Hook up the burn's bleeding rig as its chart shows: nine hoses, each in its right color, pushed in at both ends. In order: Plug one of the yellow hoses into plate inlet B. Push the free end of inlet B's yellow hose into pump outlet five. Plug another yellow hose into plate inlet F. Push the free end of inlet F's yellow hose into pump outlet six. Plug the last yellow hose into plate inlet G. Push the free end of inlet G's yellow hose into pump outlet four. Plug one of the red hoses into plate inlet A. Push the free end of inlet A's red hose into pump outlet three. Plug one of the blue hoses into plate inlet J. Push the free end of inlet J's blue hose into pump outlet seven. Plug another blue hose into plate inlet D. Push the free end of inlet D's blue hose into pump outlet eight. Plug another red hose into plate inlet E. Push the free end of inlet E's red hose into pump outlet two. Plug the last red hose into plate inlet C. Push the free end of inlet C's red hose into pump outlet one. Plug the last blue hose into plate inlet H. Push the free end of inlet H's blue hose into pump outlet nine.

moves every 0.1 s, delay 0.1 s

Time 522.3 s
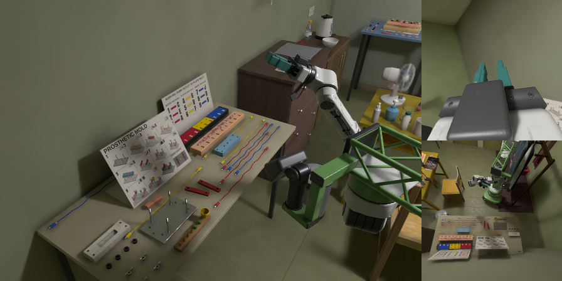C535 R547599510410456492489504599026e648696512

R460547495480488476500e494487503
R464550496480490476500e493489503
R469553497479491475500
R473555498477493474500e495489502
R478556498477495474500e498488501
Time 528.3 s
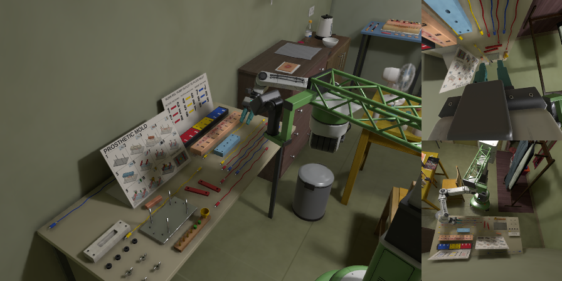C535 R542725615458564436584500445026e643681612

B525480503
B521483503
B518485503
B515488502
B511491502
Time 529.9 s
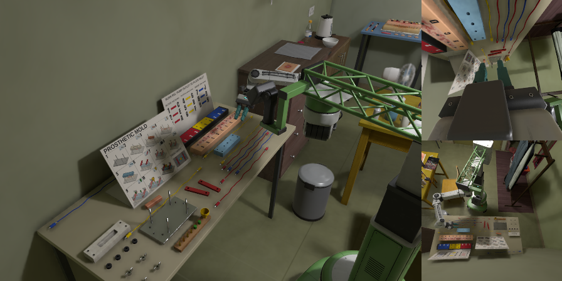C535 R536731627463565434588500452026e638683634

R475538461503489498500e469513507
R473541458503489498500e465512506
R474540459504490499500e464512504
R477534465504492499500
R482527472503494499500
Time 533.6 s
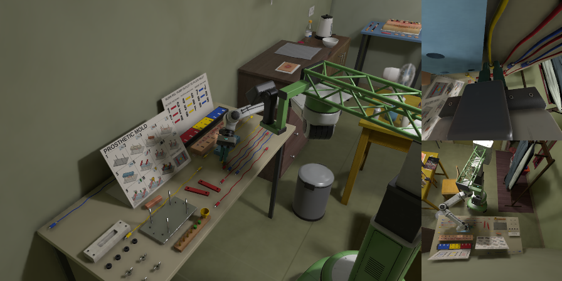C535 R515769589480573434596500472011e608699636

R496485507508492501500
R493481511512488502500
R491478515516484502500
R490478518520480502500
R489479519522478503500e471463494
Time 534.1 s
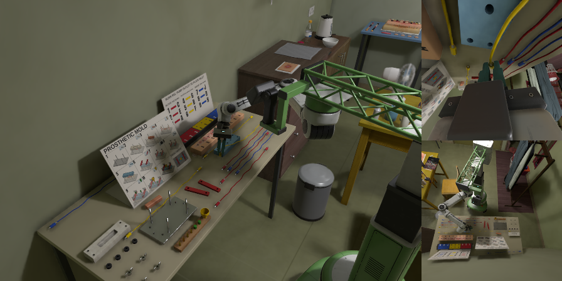C535 R512759594491585448600507494011e601689637

R489480519523477503500e474462492
R489480519523477503500
R489482518523477505500
R490484517522477506500
R492487517521477509500
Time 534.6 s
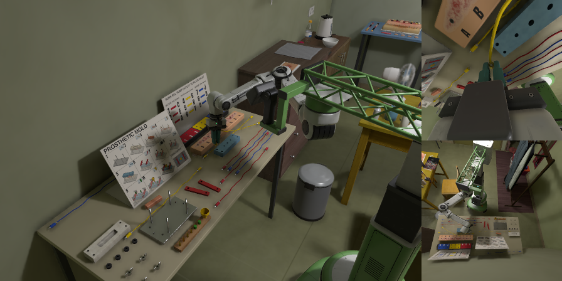C535 R506749605499599487591507540011e588671633

R493491518519477512500e509485499
R494495519517478515500e519492503
R495498518515478517500e528502507
R496501518514477519500e536512510
R496502519513476520500
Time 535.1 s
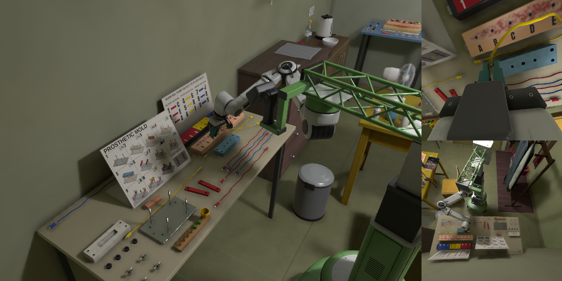C535 R502746615472595514564508576011e595665633

R496502518512477519500
R496503518512478519500
R493505517511480517500
R490507515510484514500
R486508512507488510500
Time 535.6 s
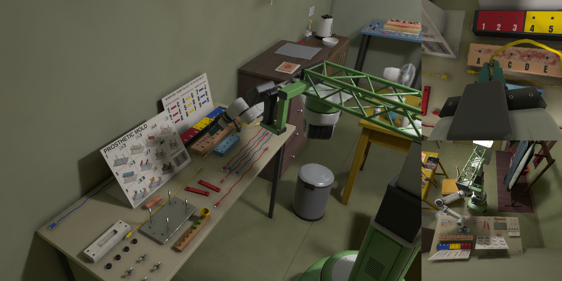C535 R500748623439578514529505596011e615680637

R483509510504492507500e498519500
R482509507503495504500
R484508504
R489506502500500501500
R493503501
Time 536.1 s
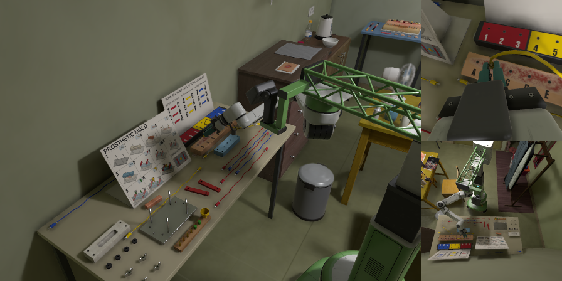C535 R491753628429569511515499599011e614690637

R496501501
hold
hold
hold
hold
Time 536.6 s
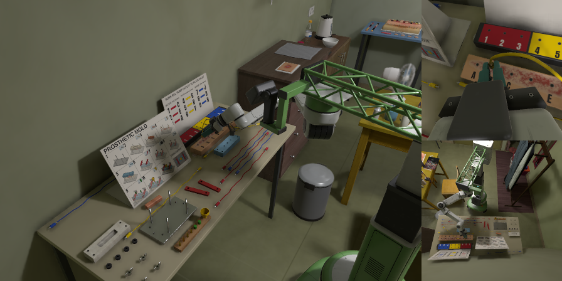C535 R489754628428569511515500599011e613692637

R501502500
R501505500
R501508500
R501509500
R501507500
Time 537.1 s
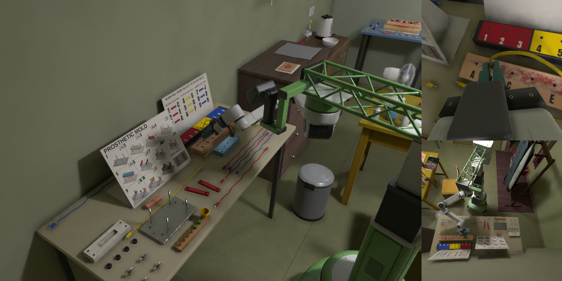C535 R489757628428569511515500599011e613694637

R501505500
hold
hold
R500501500
R500498500
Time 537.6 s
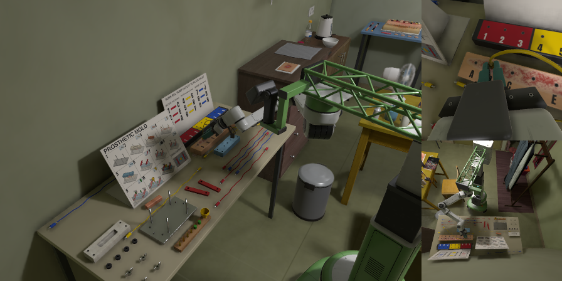C535 R489757628428568511515500599011e613697637

R499498500
R499500500
R499503500
R500504500
hold
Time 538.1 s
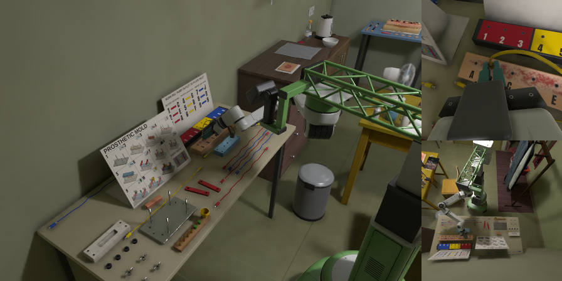C535 R489757628428569511515500599011e613696637

hold
R500501500
R500498501
R501498501
R501500501
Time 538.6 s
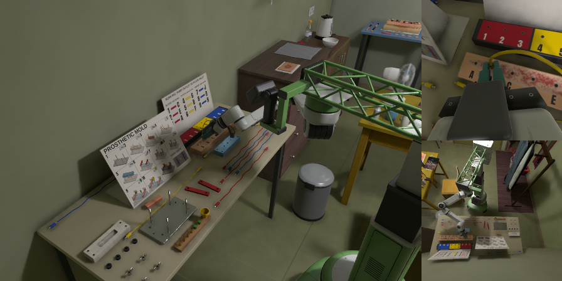C535 R489757629428569511515500599011e613696637

R501503500e498500500
R500504500
hold
hold
R501508500499500498500
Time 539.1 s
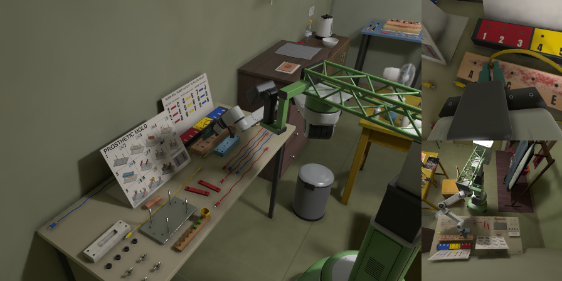C535 R489758629428569511515500599011e613696637

R502513500499501497500
R503517500499501496500
R503519500499501496500
R503522500498501495500
R503523500
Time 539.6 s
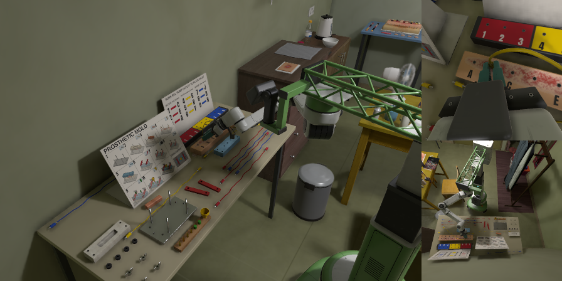C535 R490760629428569511515500599011e613697637

hold
hold
R502513500500500496500
R501508500500500497500
R500502500500500498500
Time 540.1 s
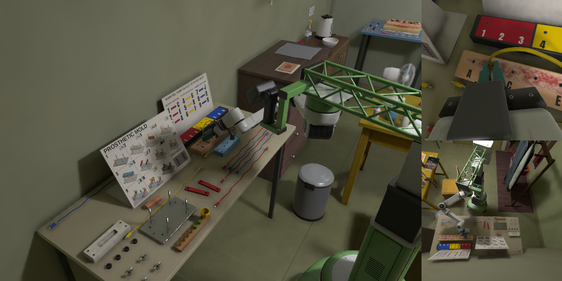C535 R489761629428569511515501599011e613699637

R500497500501500499500
R500496500
hold
hold
R500497500500500501515
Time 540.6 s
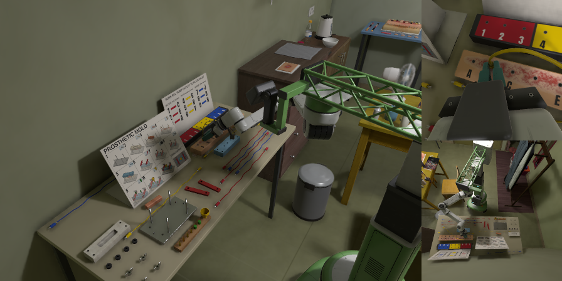C535 R489761629429570511515500599011e612697637

hold
R504496499
R509493499e509493501
R517488498500500499500e512481502
R524489500500500495500e512470502
R529487502499499489500
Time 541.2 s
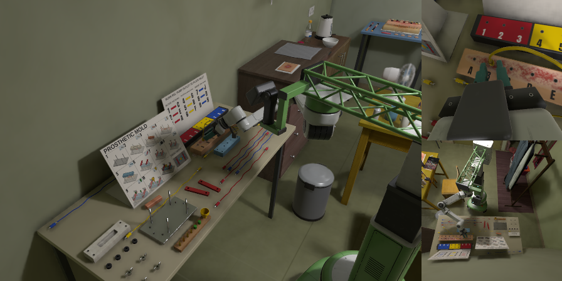C535 R493758628429570511515500599026e615693637

R532485505498499484500
R531487507498499480500
R527489509498499478500e475424482
R525489511498499477500e476445482
R525489512497499476500e481471488
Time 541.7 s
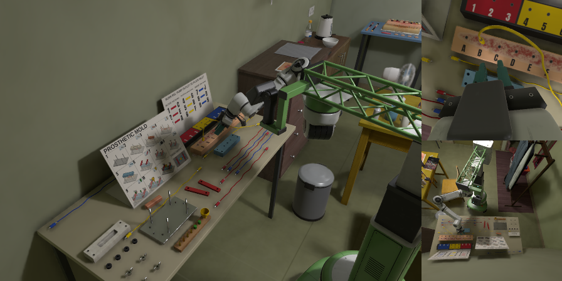C535 R507751631449586508513498599026e612658633

R526489511497499474500e485493496
R528489512497499470500e483509502
R531489514496499467500e478519505
R532488515495498465500e474526506
R533488516496498465500e468523503
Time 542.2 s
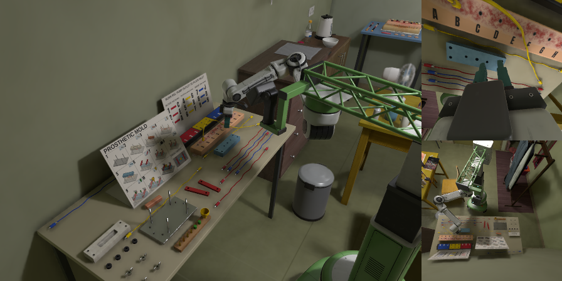C535 R524745639501600502510498599026e603654631

R533491520497496467500e465515498
R533496525499494469500e466508494
R533503531500490473500e472507494
R534510538501486478500e481511498
R534517544502483482500e493517502
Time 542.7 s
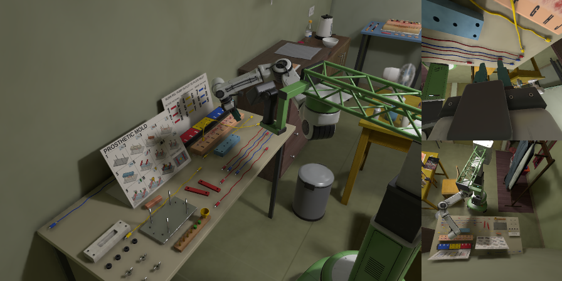C535 R541741651554584502499499600026e587661630

R533521547503481485500e501520505
R530521544503481488500e506518506
R525519537502483491500e510519507
R518515527501487493500e509515505
R512510518501492495500e505508502
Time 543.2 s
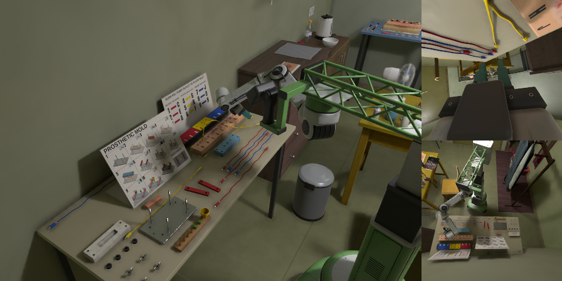C535 R558751674569568525467499594026e588671633

R507505510501495498500
R503503504
hold
hold
R500500500500500500496
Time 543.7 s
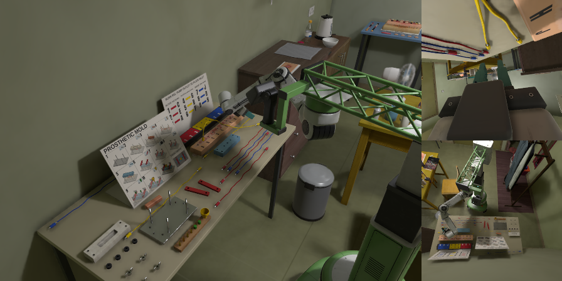C535 R561754679570564531459500591026e590673634

R503503501
R507508502
R513514503
R517518504
R519521505500501500500
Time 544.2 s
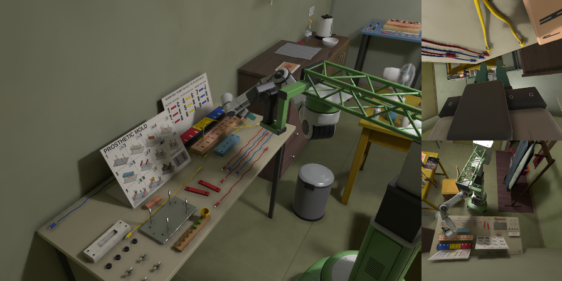C535 R564757680570564531459500591022e592675634

R518522505
R514519504
R510516503
R505510502e500504500
R502506500
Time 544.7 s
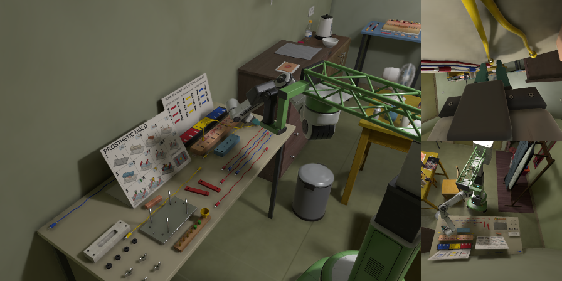C535 R573769682570564530460500592022e596681636

hold
R500501500
R500500500500500500478
hold
hold
R500500500
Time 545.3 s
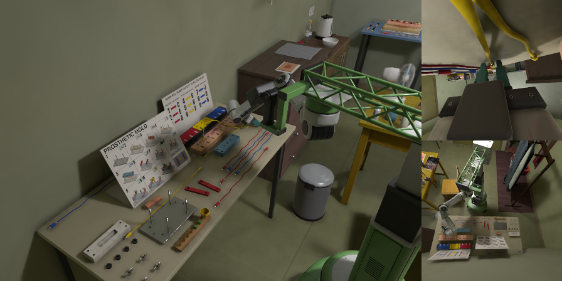C535 R573770682570564531460500592022e596682636

hold
hold
hold
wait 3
R500496500500500501500
R500492500500500502500
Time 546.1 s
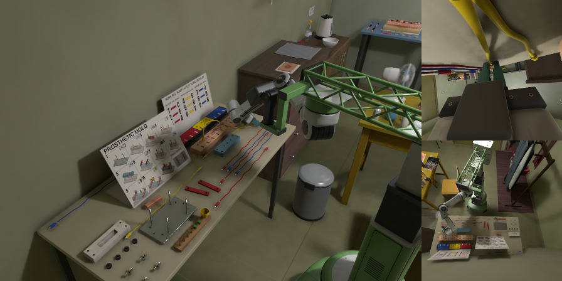C535 R573770682570564531460500592011e596682636

R500486500498501507500
R499482499496502512500
R499478500494503518500
R499477500492503524500e544472499
R500477500490503528500
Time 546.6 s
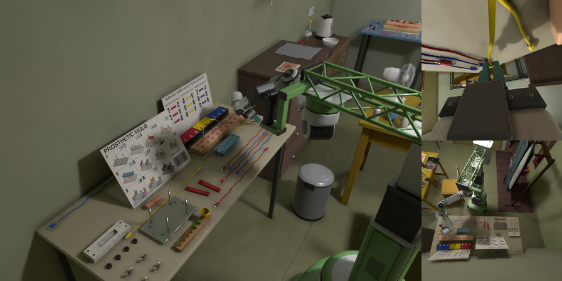C535 R572762682558577525462498593011e606674636

R499477499489504531500
R500479499489504533500
R501479500489504534500
R501480500489505533500e554510488
R499481499490506532500e548515487
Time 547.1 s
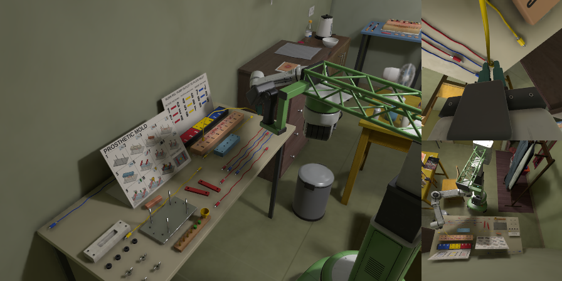C535 R572750682507600506471496596011e637668632

R492482494492507531500e544520486
R485484488493510530500e539523486
R474485482495514526500e532519486
R465488478497517522500e524513488
R455492475499518517500e509502495
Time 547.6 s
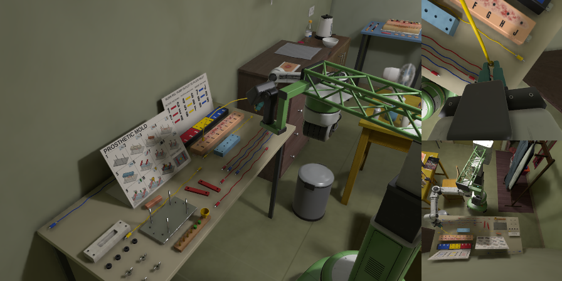C535 R565741677453588497490498599011e659677625

R450495475500519512500
R444498476500518508500
R440501480500517505500
R438506487500514503500
R440509495500511502500
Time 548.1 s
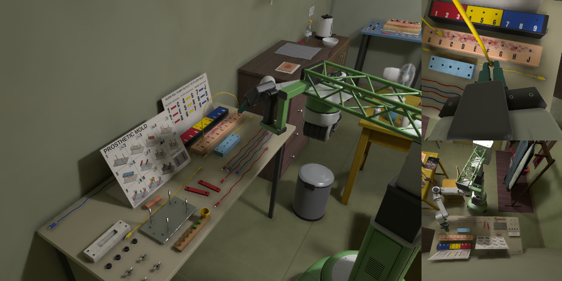C535 R537738665438577516524499597011e653677628

R443511504500508501500e448521518
R445512511500506500500
R449514515
R453516517
R459517517
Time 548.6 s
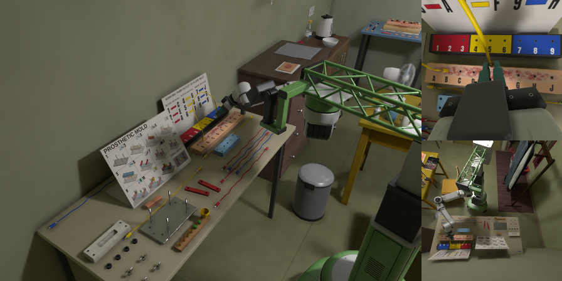C535 R506745667440577523536500593011e625687637

R465518516e460511500
R473516513e467508499
R480513509e476508498
R487509506e484507498
R493506504e490504499
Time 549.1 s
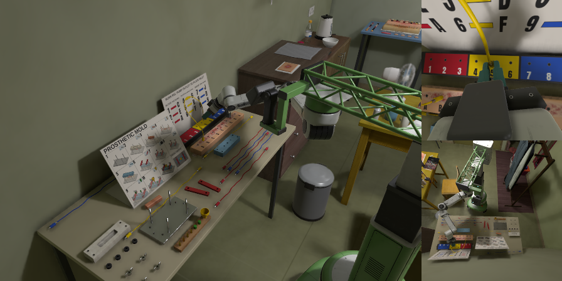C535 R488753674440577523536500593011e605693637

R497503503
hold
hold
hold
hold
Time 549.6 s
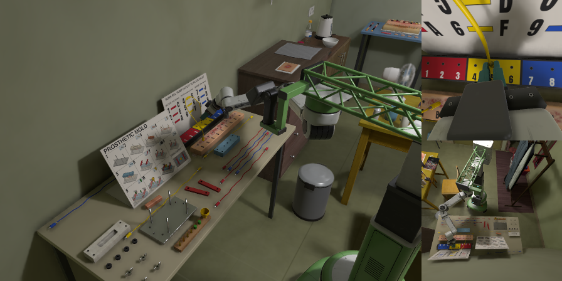C535 R486755675440576523536500593011e602694637

hold
R500502500
R500505499
R500507499
R500508500
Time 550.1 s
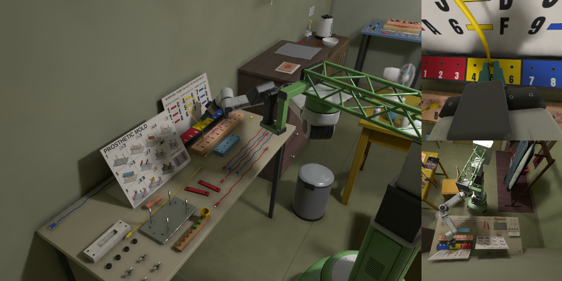C535 R486757675440576523536500593011e602695637

R500507500
R500504500
hold
R501503499
hold
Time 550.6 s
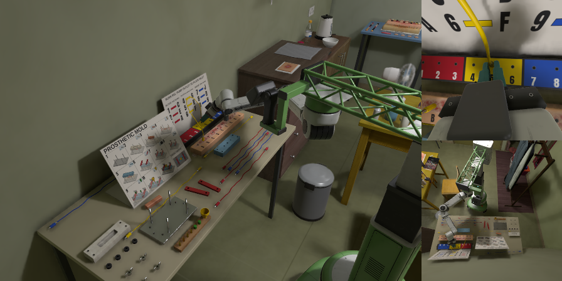C535 R486759675440576524536500593011e602697636

hold
R501508499499500498500
R502515499
R503520498498501497500
R503522498497501496500
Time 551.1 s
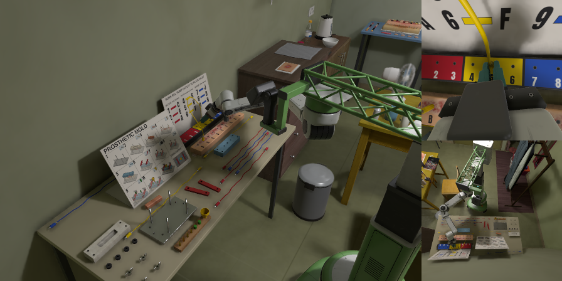C535 R486760675439576524536500593011e602698636

R503525498
R503523497498500495500e491501499
Re491500499
hold
R503516498498500496500
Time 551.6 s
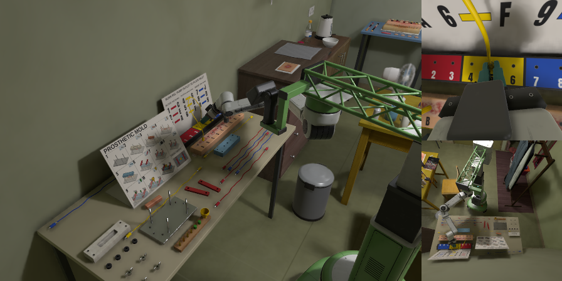C535 R486762675439576524536500593012e602699636

R502509499498500497500
R501503499499500498500
R500497500500500499500
R500496500
hold
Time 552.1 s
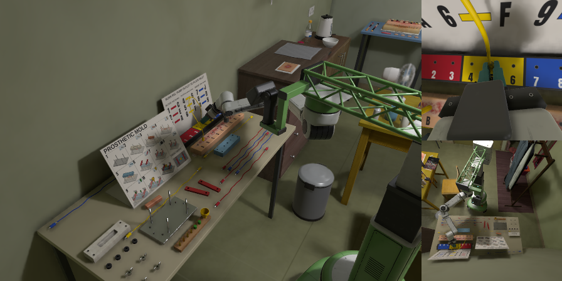C535 R486762675439576524536500593012e602699636

hold
R500497500500500501515
R501497500
R504494498
R509490496501500500500
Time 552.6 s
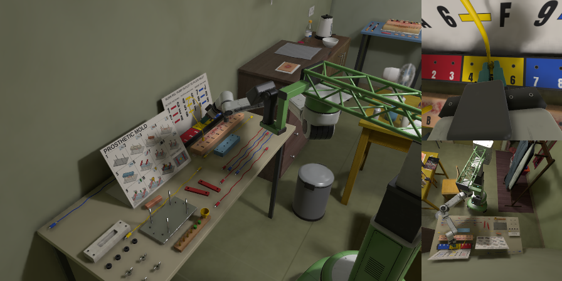C535 R486761675440576523536500593017e602699636

R517487493
R523480491e527485503
R530470489e536478502
R536463486e540474501
R541461483e546473498
